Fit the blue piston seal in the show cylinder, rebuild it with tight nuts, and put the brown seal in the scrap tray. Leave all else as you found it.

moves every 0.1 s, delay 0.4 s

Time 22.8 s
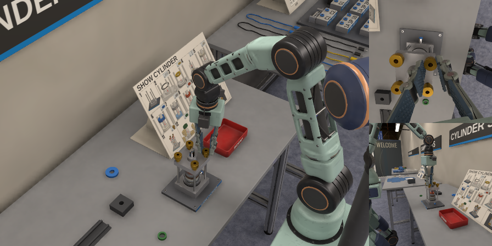C542 R516776517500600500600500497023e562652467

R500501501499445500500
R500501501499445501500
R500501500499445501500
R500501500500445500500
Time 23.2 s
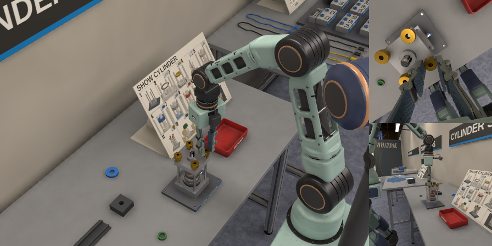C542 R516775517500600500577500564023e564652468

R500501500500446500500
R500501500499445501500
R500500500499446500500
R500500500500446500500
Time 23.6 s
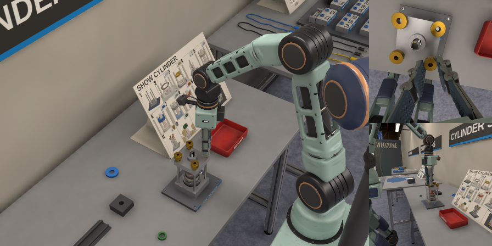C542 R516775517500600500494500600023e567652471

R500500500500446501500
R500500500499446501500
R500500500500445500500
R500500500500448501500
